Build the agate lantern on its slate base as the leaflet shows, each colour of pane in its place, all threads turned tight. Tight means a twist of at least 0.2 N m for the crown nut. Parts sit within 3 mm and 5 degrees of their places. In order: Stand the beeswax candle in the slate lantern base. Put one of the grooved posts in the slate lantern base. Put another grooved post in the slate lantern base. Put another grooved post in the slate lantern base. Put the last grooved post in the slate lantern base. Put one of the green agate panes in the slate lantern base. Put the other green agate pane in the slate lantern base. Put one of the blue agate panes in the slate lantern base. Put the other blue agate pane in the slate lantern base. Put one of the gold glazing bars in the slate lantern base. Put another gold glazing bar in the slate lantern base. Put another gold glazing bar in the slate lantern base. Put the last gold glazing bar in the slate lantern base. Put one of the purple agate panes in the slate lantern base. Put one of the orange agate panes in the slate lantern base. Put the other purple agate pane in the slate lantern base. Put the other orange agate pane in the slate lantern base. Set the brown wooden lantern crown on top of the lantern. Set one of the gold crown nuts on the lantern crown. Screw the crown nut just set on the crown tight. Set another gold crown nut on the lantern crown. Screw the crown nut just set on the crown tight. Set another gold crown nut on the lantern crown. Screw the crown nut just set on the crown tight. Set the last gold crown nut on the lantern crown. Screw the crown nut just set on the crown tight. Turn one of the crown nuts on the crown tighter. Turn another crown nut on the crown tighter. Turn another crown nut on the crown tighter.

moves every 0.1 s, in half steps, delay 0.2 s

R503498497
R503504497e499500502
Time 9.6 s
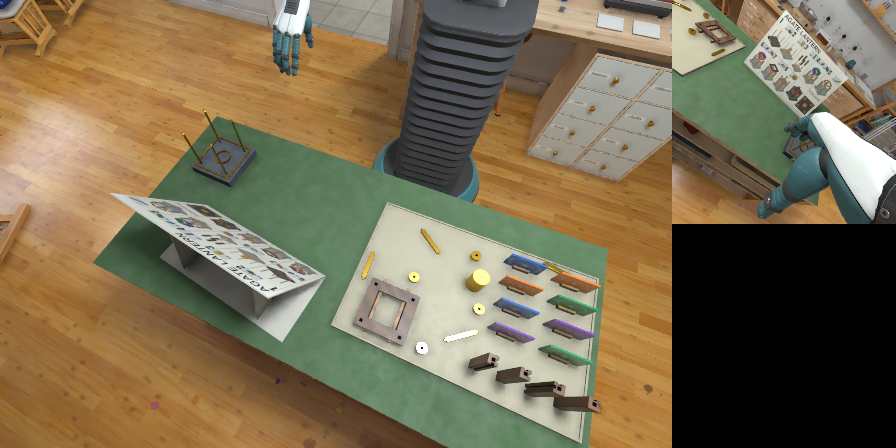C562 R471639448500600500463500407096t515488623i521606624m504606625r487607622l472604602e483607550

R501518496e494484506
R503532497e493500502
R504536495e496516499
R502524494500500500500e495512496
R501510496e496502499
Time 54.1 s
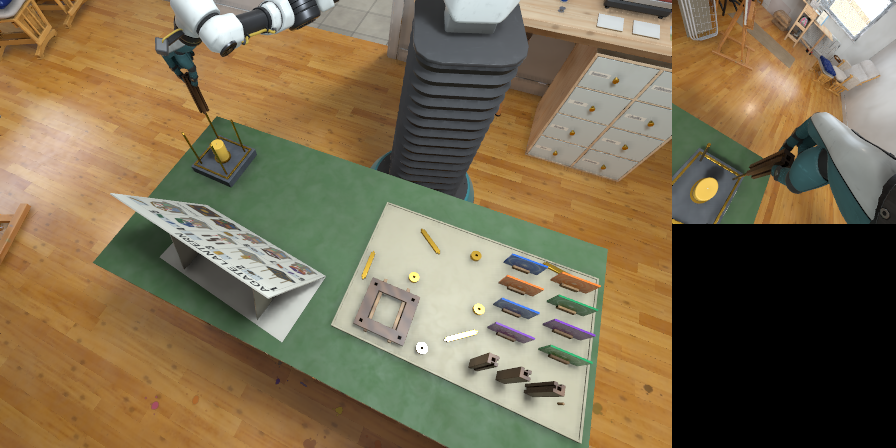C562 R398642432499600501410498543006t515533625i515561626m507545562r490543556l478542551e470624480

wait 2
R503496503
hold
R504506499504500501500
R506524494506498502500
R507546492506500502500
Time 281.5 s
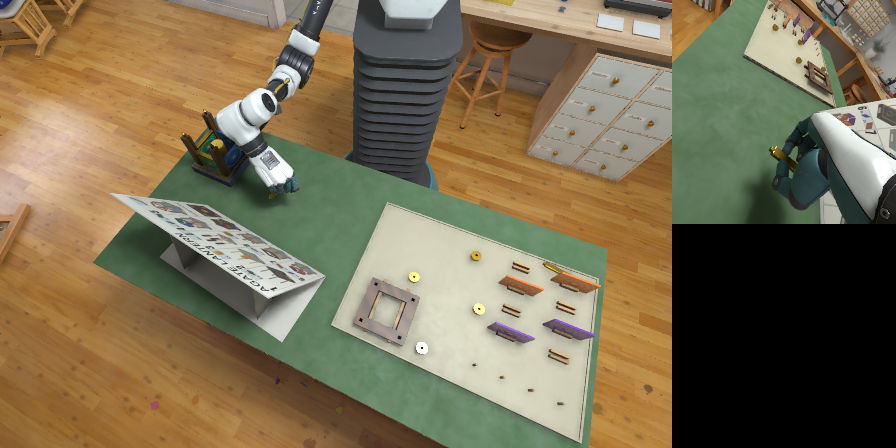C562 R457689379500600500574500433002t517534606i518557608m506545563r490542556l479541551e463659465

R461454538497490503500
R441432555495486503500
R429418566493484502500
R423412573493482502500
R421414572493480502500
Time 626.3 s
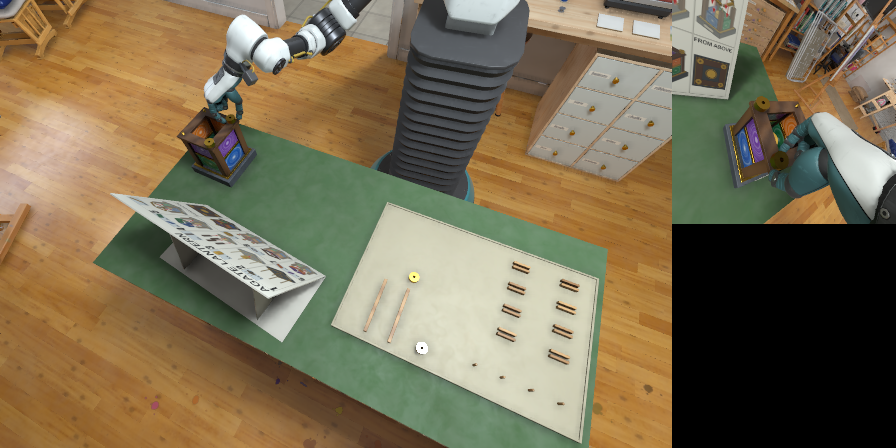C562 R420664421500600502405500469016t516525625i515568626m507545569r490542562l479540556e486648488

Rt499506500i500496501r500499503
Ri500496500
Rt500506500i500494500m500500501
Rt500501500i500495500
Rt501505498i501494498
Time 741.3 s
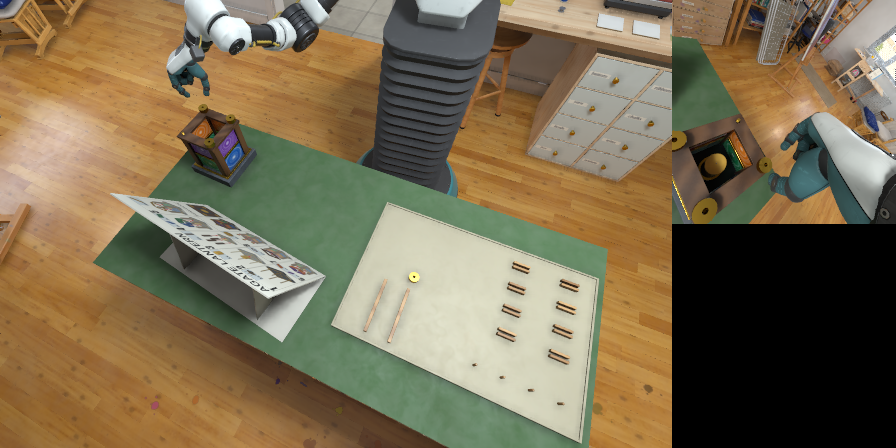C562 R399651431500600502400500494022t515521624i515573625m506543574r490540566l479539560e467643487

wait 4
B500500502
B501500509
B502500519
B504500530
R503496497 B505500540
B506500548
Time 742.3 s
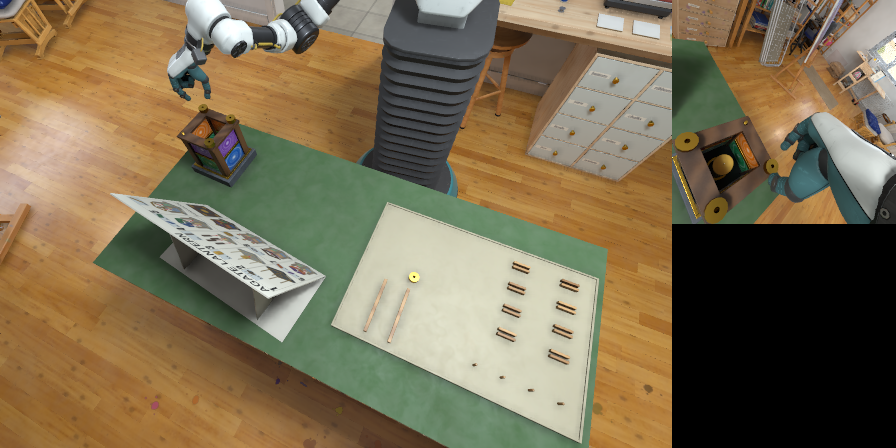C562 R401651427500600502400500491022t515521624i515573625m506543574r490540566l479539560e467643483

B507500557
B508500564
B508500570
B509500574
R503496503 B510500578
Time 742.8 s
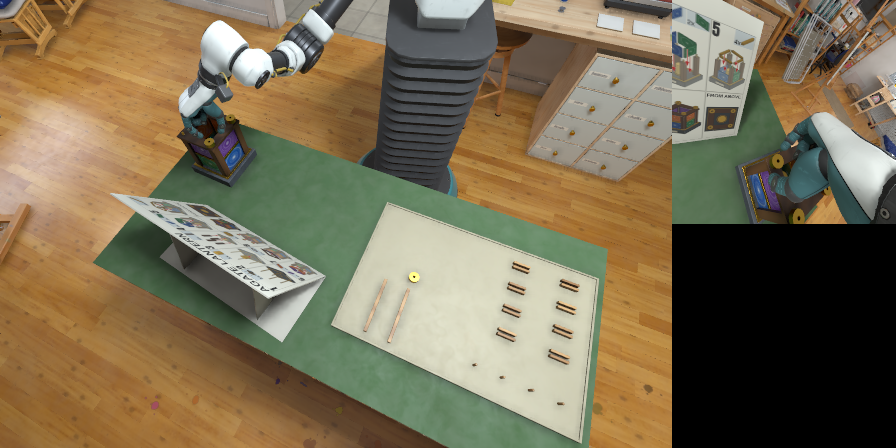C562 R418651391500600502404501472022t515521624i515573625m506543574r490540566l479539560e472643459

B510501579
B509501580
B509500579
B509500577
B509500573
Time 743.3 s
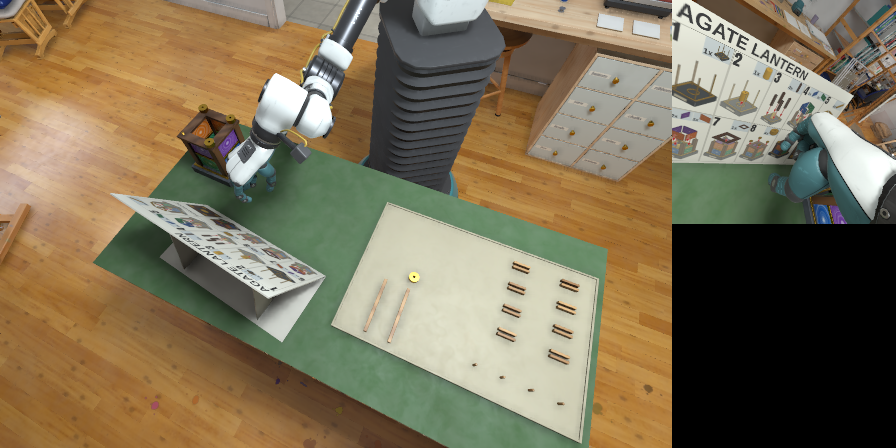C562 R455651345499600502416501446022t515521624i515573625m506543574r490540566l479539560e488643427

B509500570
B508500563
B507500556
B506500547
B504500539
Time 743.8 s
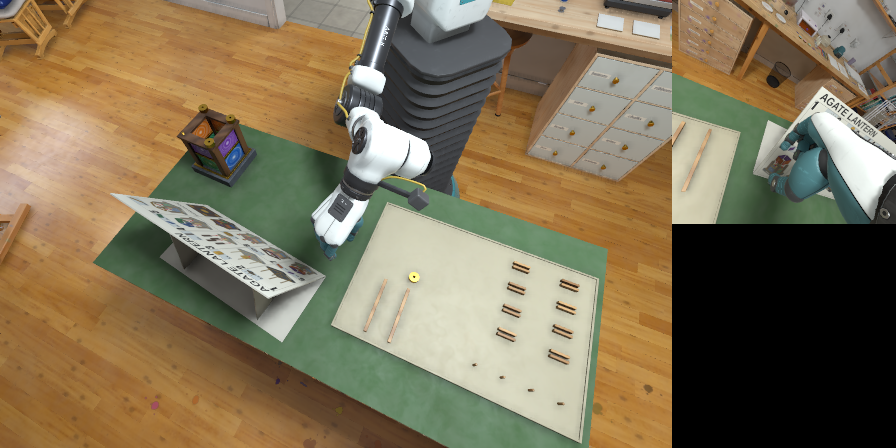C562 R501651315498600502434501425022t515521624i515573625m506543574r490540566l479539560e510643402

B503500529
B502500519
B501500509
hold
hold
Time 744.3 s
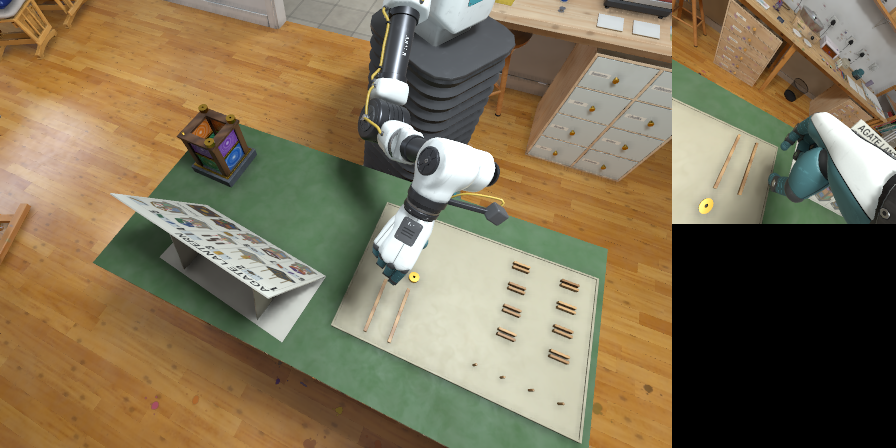C562 R525651305498600502444500417022t515521624i515573625m506543574r490540566l479539560e522643392

R512520514500498500500
R526548525498494499500
R540574533498490499500
R546592539499488498500
R546602541499490498500
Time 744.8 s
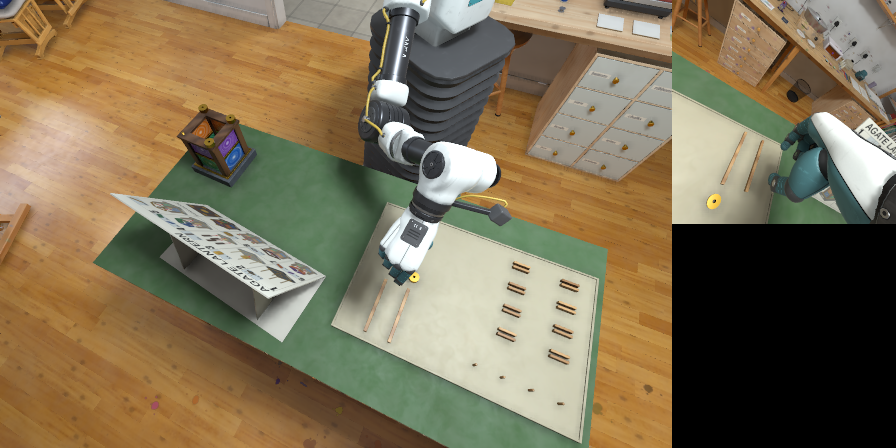C562 R528656307498600501446500416022t515521624i515573625m506543574r490540566l479539560e522647395

R541606538499490498500
R531602528498492499500
R523596522498494499500
R513578512
R504560507
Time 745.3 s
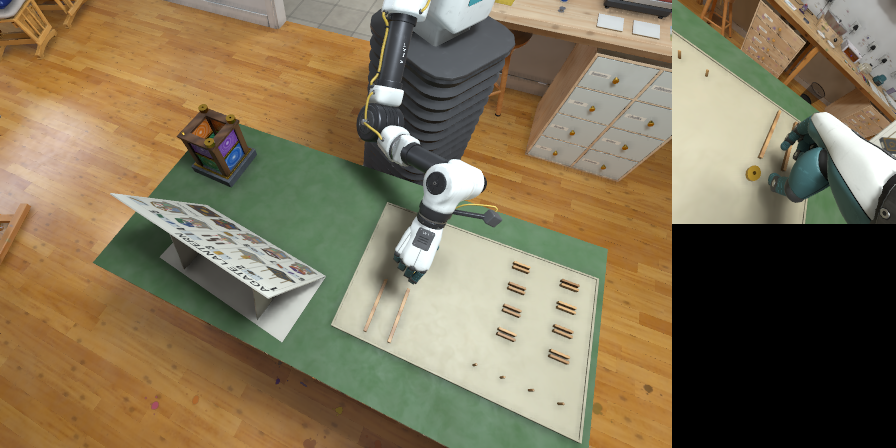C562 R539684316499600500454500411022t515521624i515573625m506543574r490540566l479539560e523661410

R499540502
R499526502
R501512502
hold
hold
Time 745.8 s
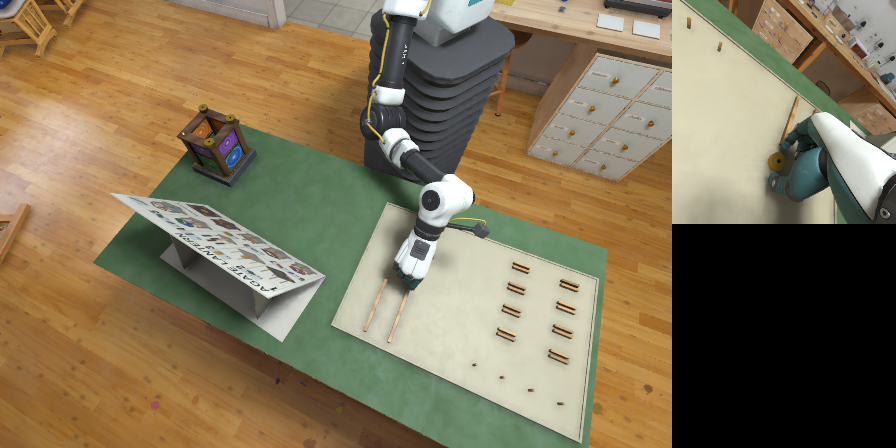C562 R540699317500600500455499411021t515521624i515571625m506543574r490540566l479539560e525665415

hold
hold
R500496500
Ri499502500
Ri499502501
R502496501i499503501
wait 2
Rt500504500i500494500
hold
Ri500493500
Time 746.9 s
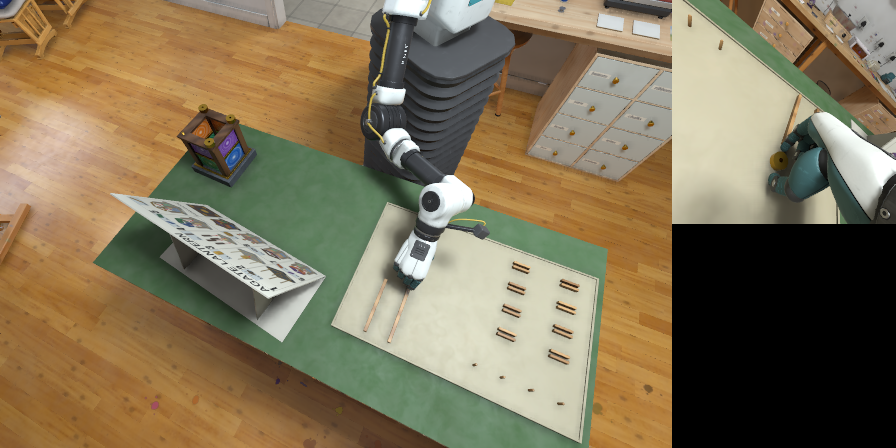C562 R541700317500600499455499411021t515521624i515571626m506543574r490540566l479539560e525665415

Rt500503501i501493500
Rt500503501i501493500
Rt500504500i501493499
Rt500502499i500496499
Rt501507498i501493498m500500499r500500499l500500499
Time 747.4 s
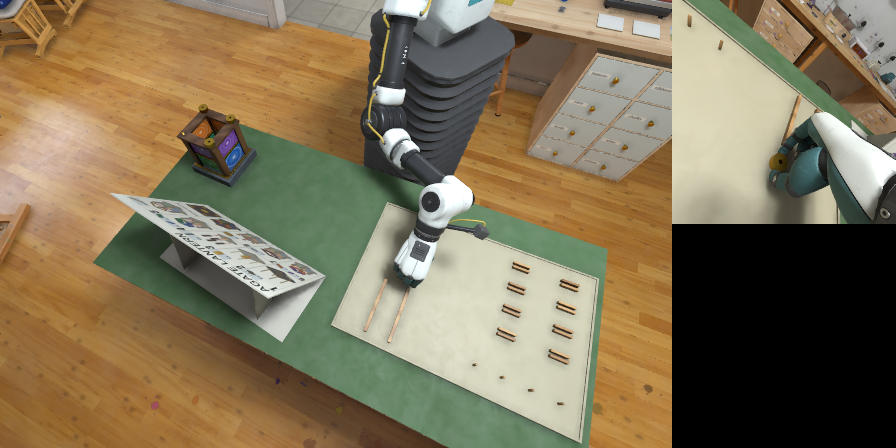C562 R541700317500600499455499411012t515525625i516562626m506543574r490540566l479539560e525665415

Rt501512497i502489496m500500497r500500497l500500497
Rt501513497i502488496
R499486502t501513497i502488496m500500497r500500497
R499468502m500500497r500500497l501501498
R501438502m500500497l501501498
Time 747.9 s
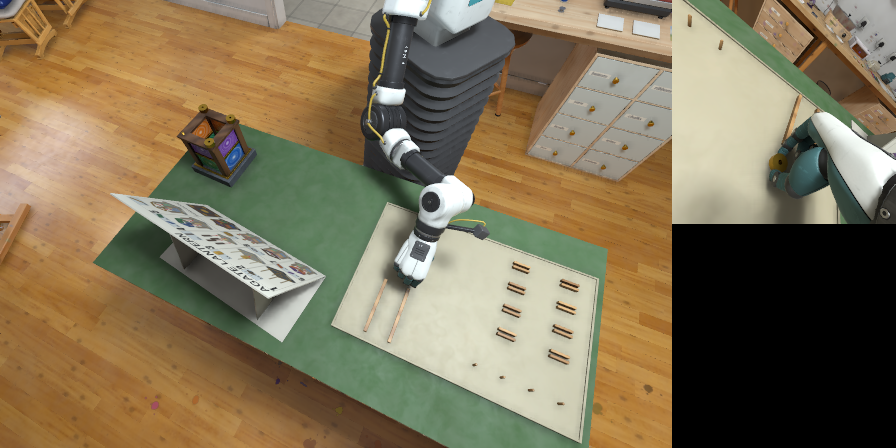C562 R541700317500600500455500411011t515526624i516560625m506544572r490540564l479539557e525665415

R501408502m500500497r500500497l501501498
R501388502m500500497r500500497l500500498
R501374502
R501370502m500500497r500501497l500500498
R502366501
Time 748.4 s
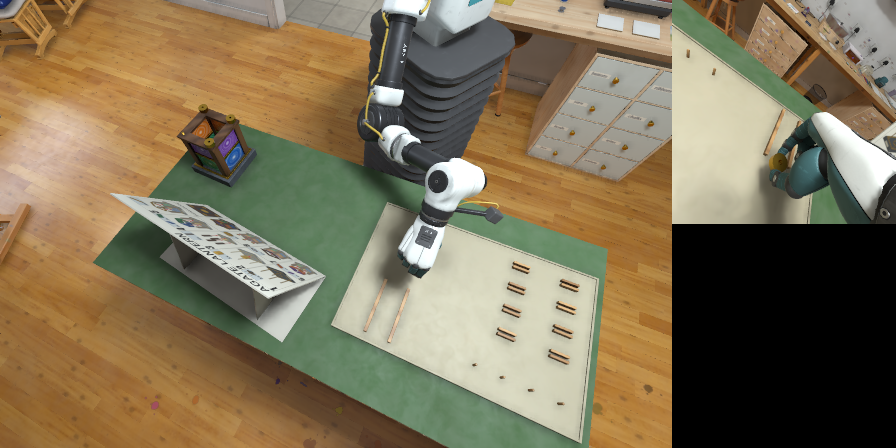C562 R541679317500600499455499411011t515526624i516560625m507544567r490540560l479540554e523661410

R499382502m500500497l500501498
R499404502
R501436502t501513497m500501498r499501499
R501470502
hold
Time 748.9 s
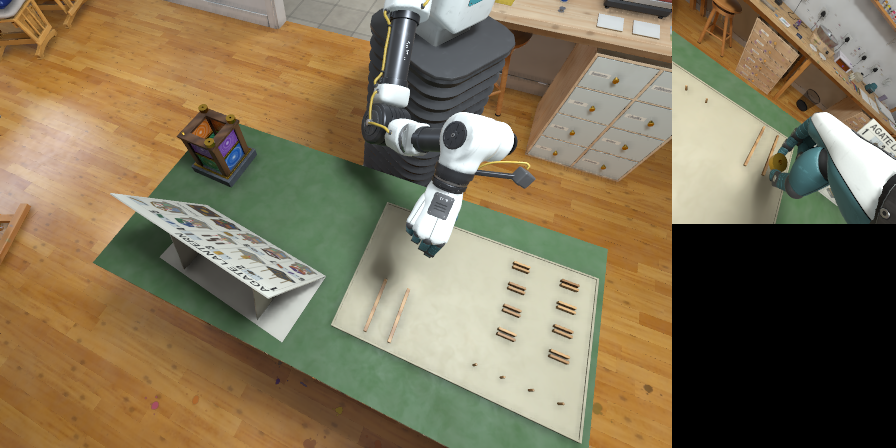C562 R541650317500600499455499411011t515526624i516560625m507544564r490541557l478541552e525651398

Rr500501499
hold
hold
hold
R503496505
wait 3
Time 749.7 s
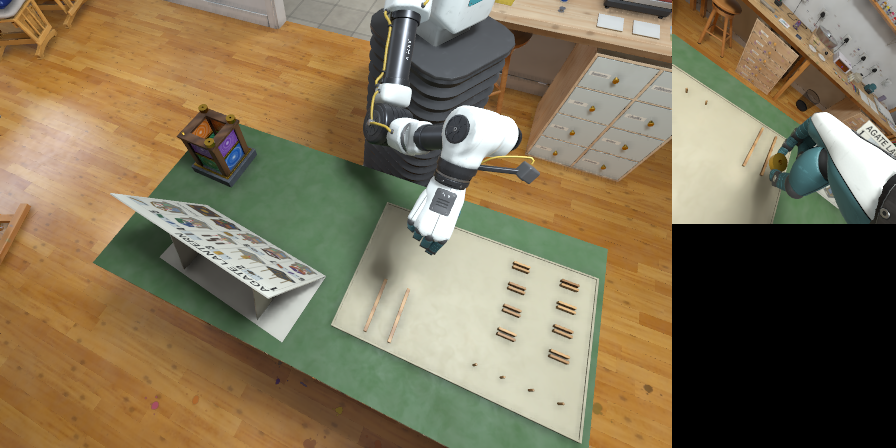C562 R541649317500600499455499411011t515526624i516560625m507545563r490542556l478541551e526650397

B500500498
B499498491
B497496481
B495494470
B494492460
B493490451
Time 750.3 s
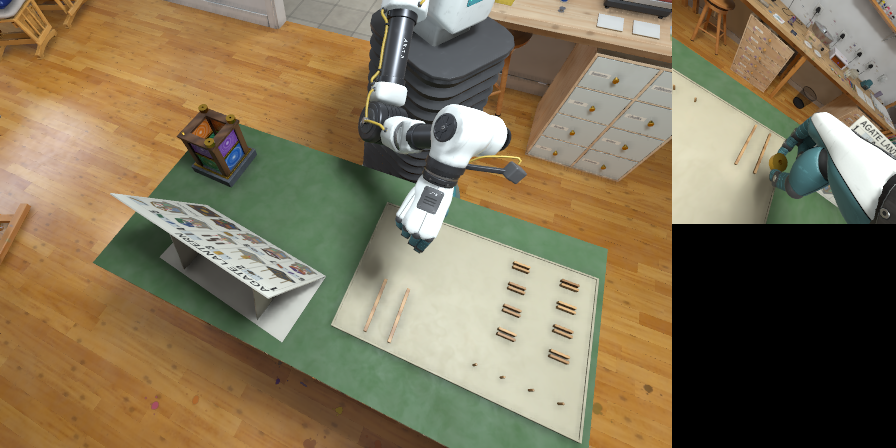C562 R533649318500600500452499412011t515526624i516560625m507545563r490542556l478541551e522650398

B491489443
B490488435
B489487430
B488485425
B488485421
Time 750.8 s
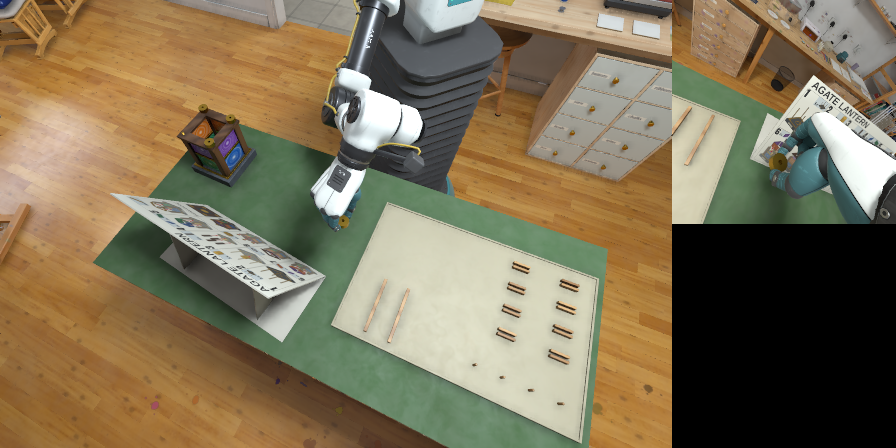C562 R491649332500600500435500424011t515526624i516560625m507545563r490542556l478541551e499650411

B488485419
B488485419
R506494502500500500500 B488485421
B488485423
B489486429
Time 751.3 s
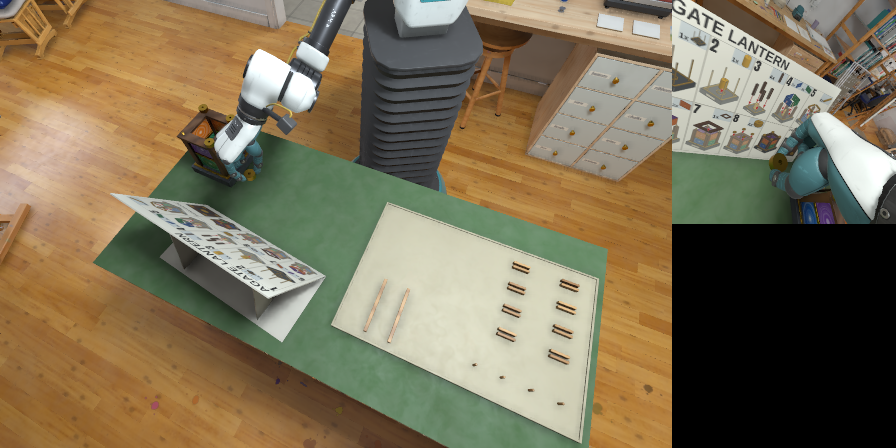C562 R439649365500600500415500447011t515526624i516560625m507545563r490542556l478541551e470650438

B490487433
B491488440
B492490447
B493492456
B494493465
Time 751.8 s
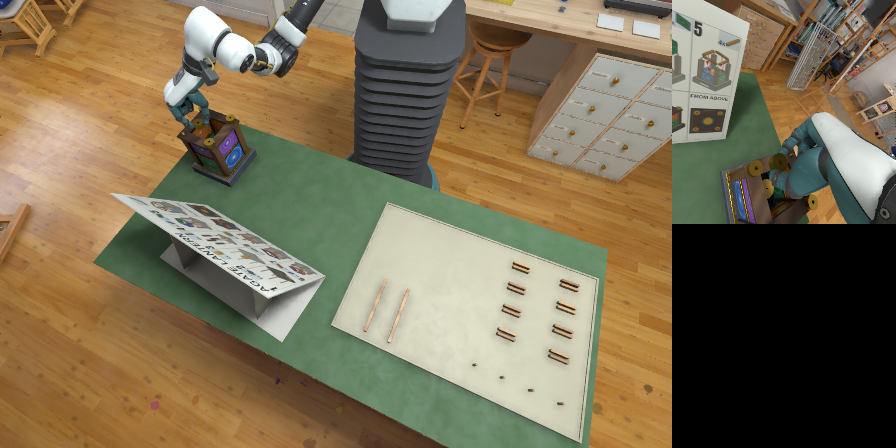C562 R404649405500600500405500470011t515526624i516560625m507545563r490542556l478541551e452650468

B496495475
B498497486
hold
hold
Rt502513497i501489497
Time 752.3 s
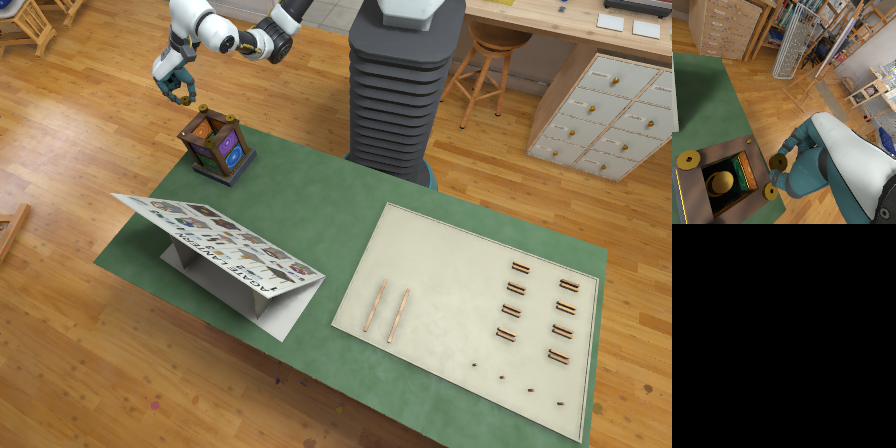C562 R393648423500600500402500479011t515526624i516560625m507545563r490542556l478541551e447650483

hold
hold
hold
hold
hold
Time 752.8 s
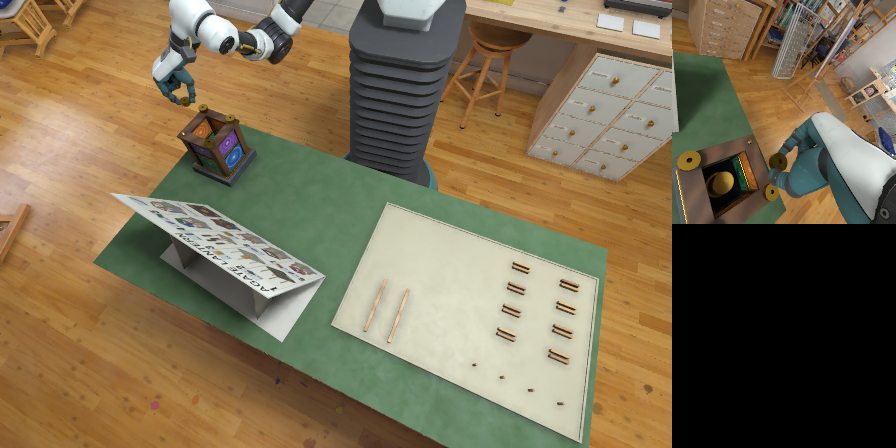C562 R393649422500600500402500479011t516527624i515561626m507545563r490542556l478541551e447650483

B499499501
B493494505
B484487510
B477481515
B473478518
B473478518
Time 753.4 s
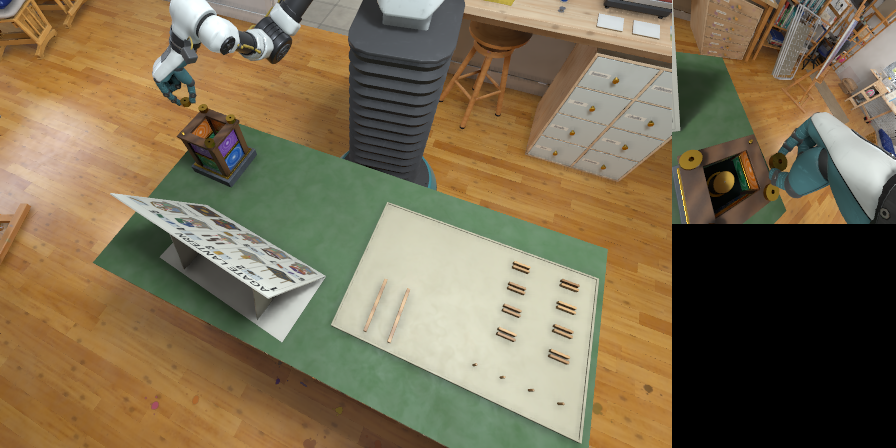C562 R394649422500600500402500478011t517527624i515561626m507545563r490542556l478541551e445650486

B477481515
Rt499512497i502487496 B485487511
B494495505
hold
hold
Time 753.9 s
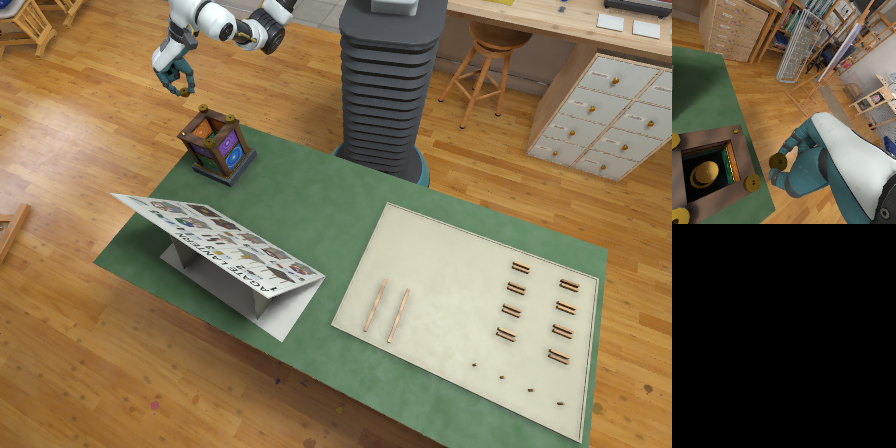C562 R391648431500600499404500472011t516527624i515561626m507545563r490542556l478541551e440650494

hold
hold
hold
hold
hold
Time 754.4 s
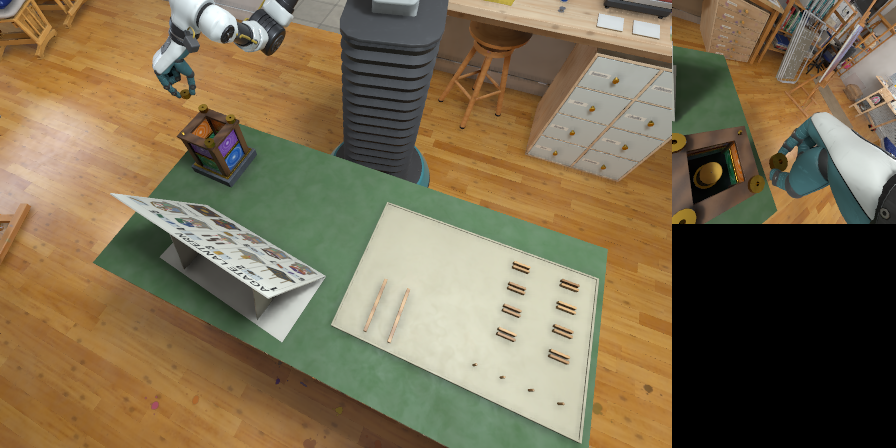C562 R392649429500600500404500472011t515527624i515561626m507545563r490542556l478541551e440650495

hold
R497496476500490500500
R489500448500478500500
R483510419500466500500
R480520408500460500500
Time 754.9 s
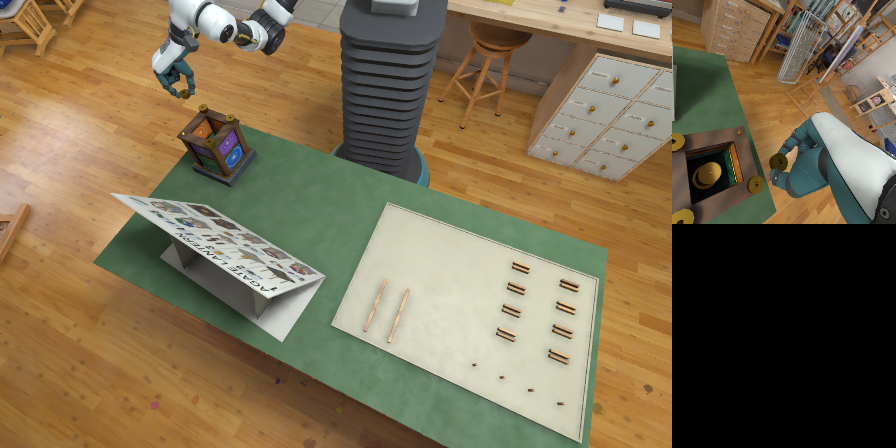C562 R391649428500600500405500470011t515527624i515561626m507545563r490542556l478541551e441650493

R486534431500470500500
R494544467499484502500
R499540489
R502526501
R503512503
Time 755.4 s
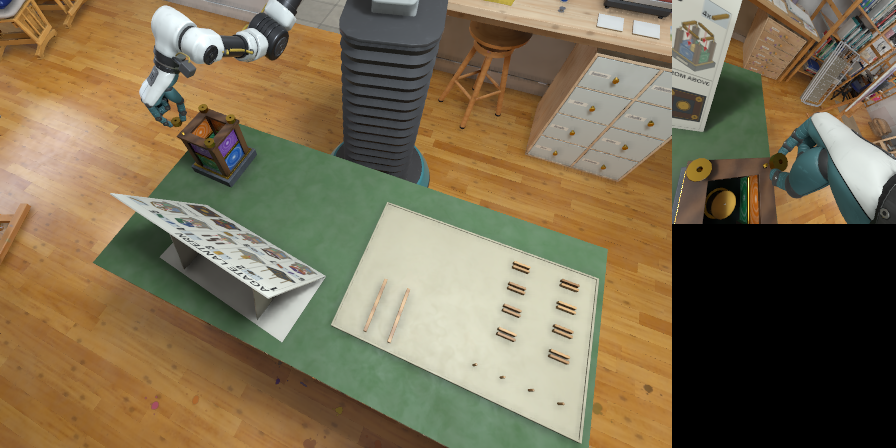C562 R387656410501600501416501446011t515527624i515561626m507545563r490542556l478541551e445646483

hold
hold
hold
hold
hold
R501494504
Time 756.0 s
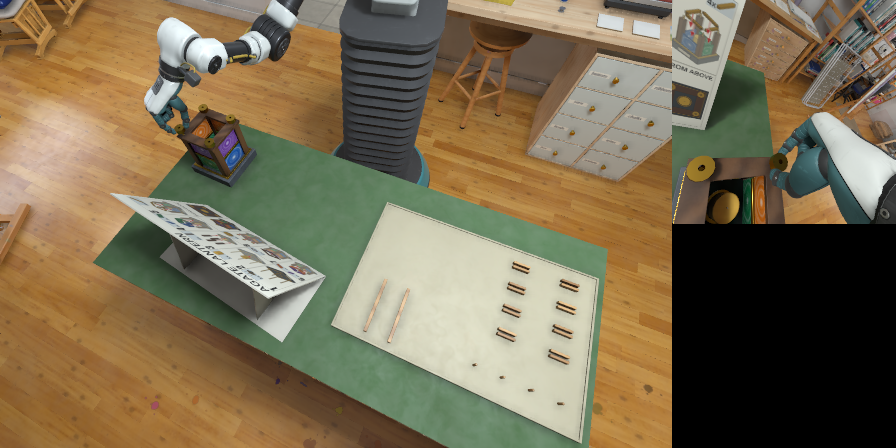C562 R387661410500600501416500445011t515527624i515561626m507545563r490542556l478541551e445648484

hold
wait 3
R504496501496500501500
hold
R503498503
hold
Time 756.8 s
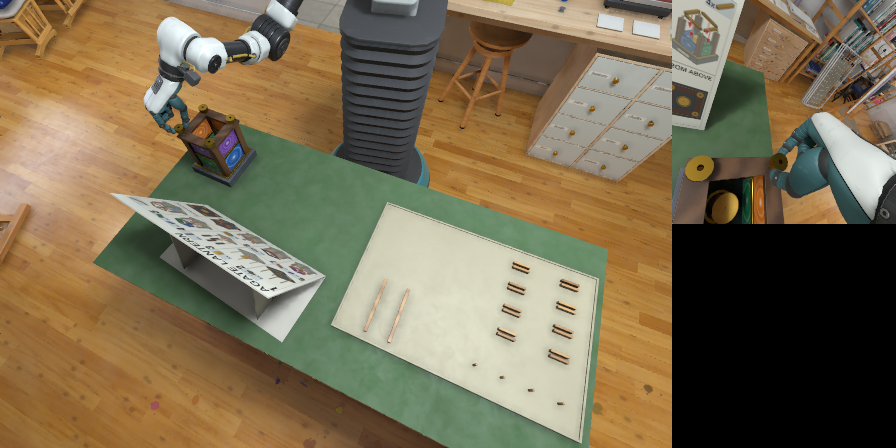C562 R387661410500600499416500445011t515527624i515561626m507545563r490542556l478541551e445648485

R504502501
R504506501
R504506501
R502502501
hold
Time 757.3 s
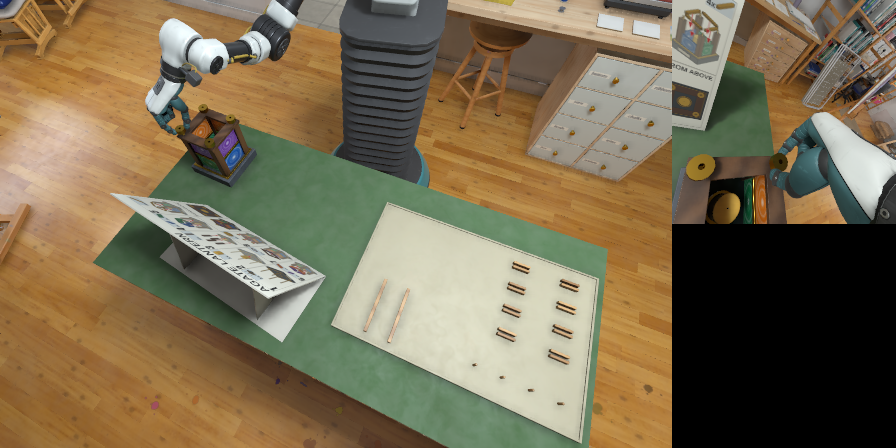C562 R387662410500600499416499445011t515527624i515561626m507545563r490542556l478541551e445649486

hold
Rt500506498i501494498m500500501r500500501l500500501
Rt500496500i500504500m500500502r500499502l500500502
Rt498495500i501505500m500500503r500499503l500499502
R503498503t493497500i506503500m500500503l501499502
Rt488502500i512498500r500500502l501499502
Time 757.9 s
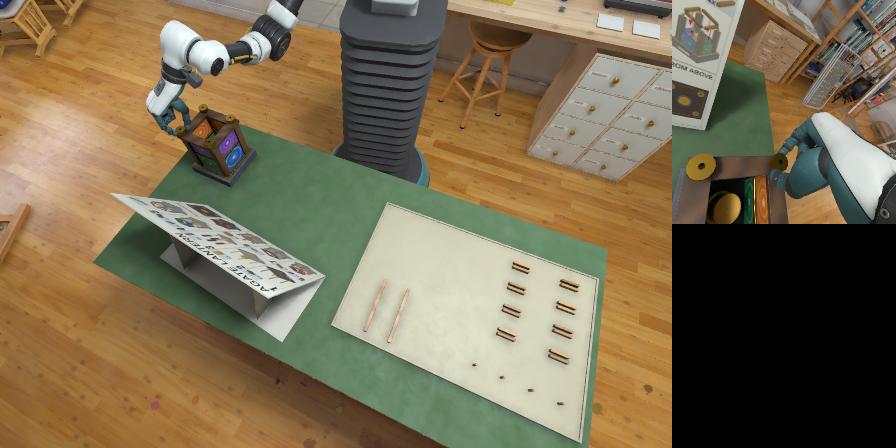C562 R387663410500600499416499445012t515526624i515562626m507545564r490542557l478541552e445649486

Rt486506500i514494500m500500502
Rt490508500i509493500r500500501
Rt499509500i502491499m500500502r500500501l500500501
Rt506512499i495488497
Rt510513499i493487496r500500501
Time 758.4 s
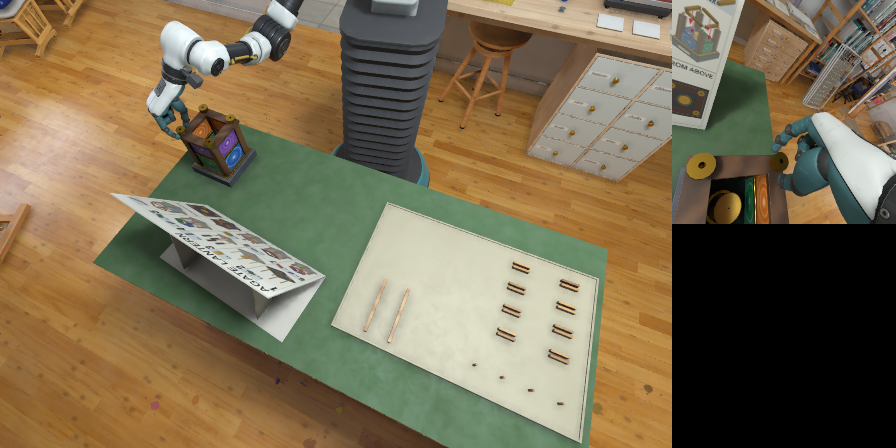C562 R387663410500600499416499445010t500528624i530560626m507545567r490541560l479540555e445650486

Rt510507500i493490497
Rt510507499i494491497
Rt511507499m500500501r500500501l501500501
Rt511508498i494490496
Rt511508497i494490495
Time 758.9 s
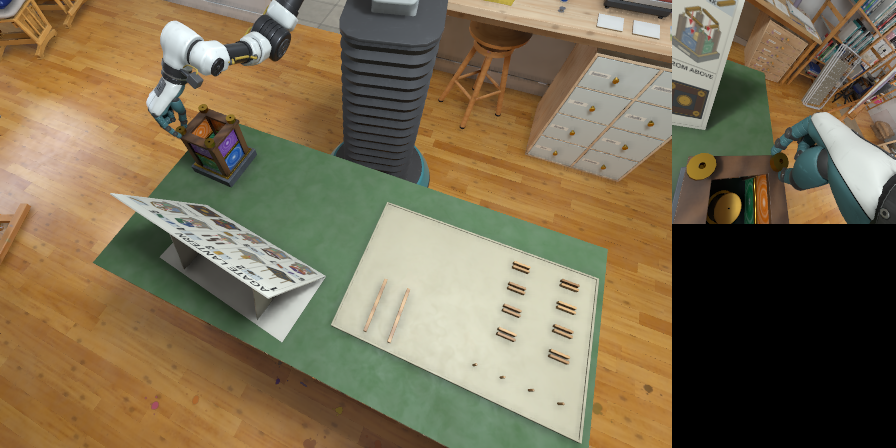C562 R387663410500600499416499445003t504532625i527557626m507545569r490541561l478540555e445650486

Rt512509497i494490495
Ri495489495
Rt510512497i495488496
hold
Rt503499500i497501500
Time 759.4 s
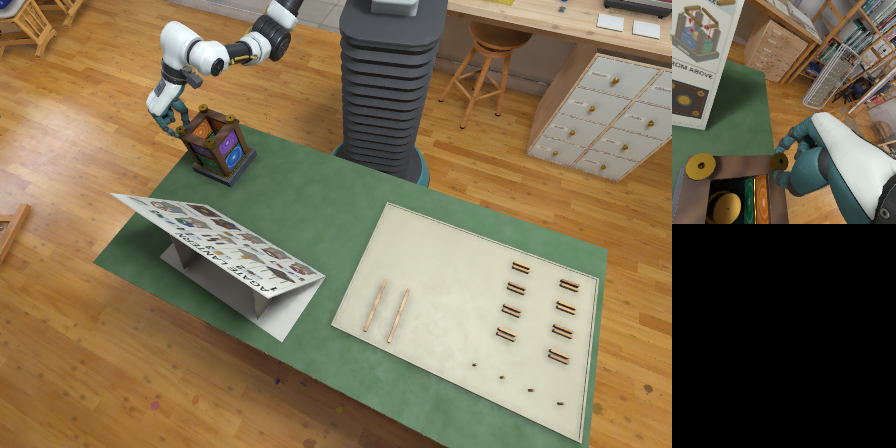C562 R387663410500600499416499445009t510528625i521560626m507545570r490541562l479540556e445650486

Rt501496500i499504500
Rt500495499i501504499
Rt496497499i505502499
Rt490501500i510499500
Rt486505500i513495500
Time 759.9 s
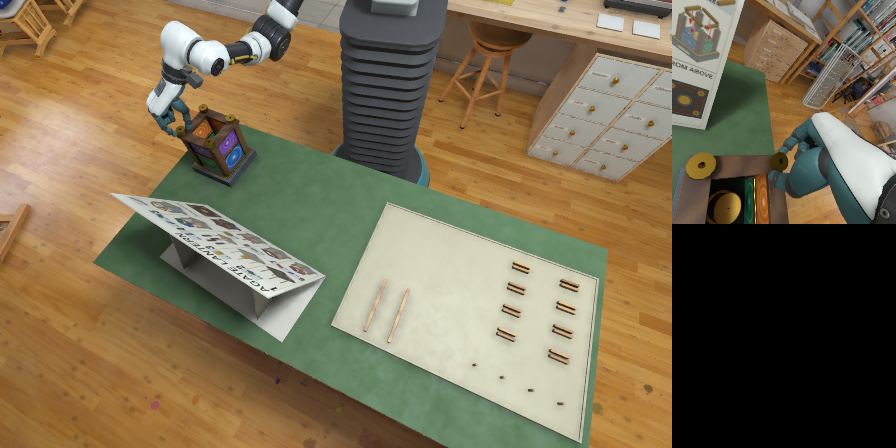C562 R387663410500600499416499445015t515524625i515564626m507545570r490541562l479540556e445650486

Rt487507500i512493500
Rt495508500i505492500
Rt503511499i497490498
Rt509513499i492487497
Rt511508500
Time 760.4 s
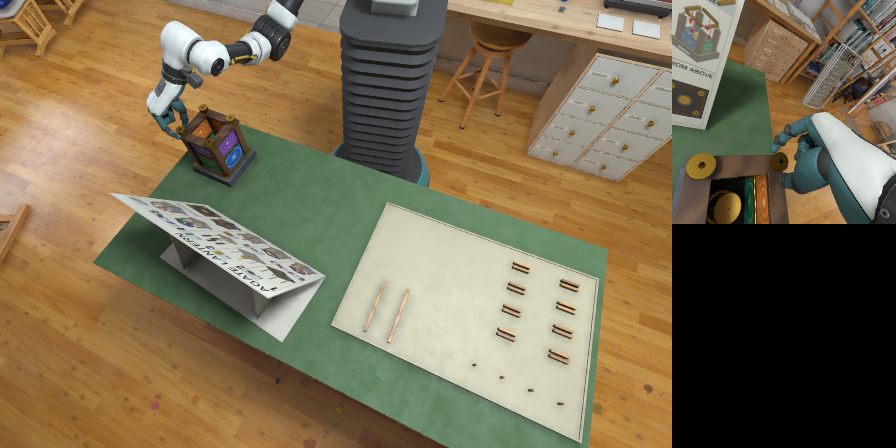C562 R387663410500600499416499445008t500529624i531559626m507545570r490541562l479540556e445650486

Ri494490497
Rt511507499i495491496
Rt511508498i494491495
Rt512508497i494490495
Rt512509497i493490495
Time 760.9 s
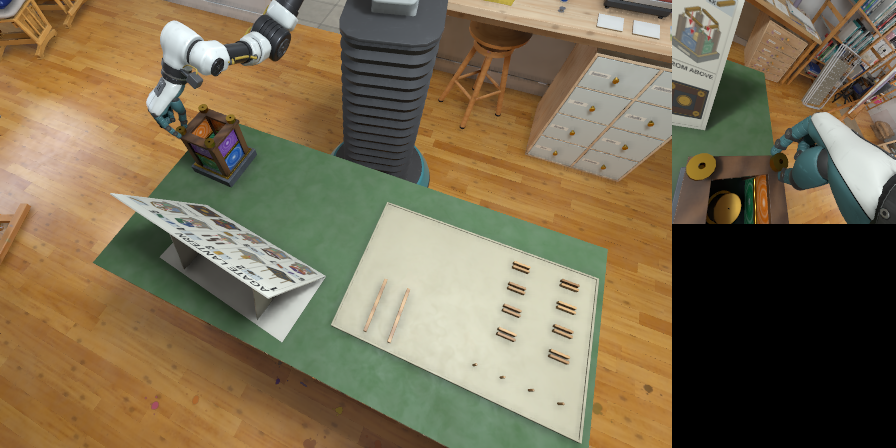C562 R387663410500600499416499445004t504532625i527557627m507545570r490541562l479540556e445650486

Rt512510497i494489496
Rt511512497i495488496
hold
Rt504500500i497500500
Rt502497499i499502499
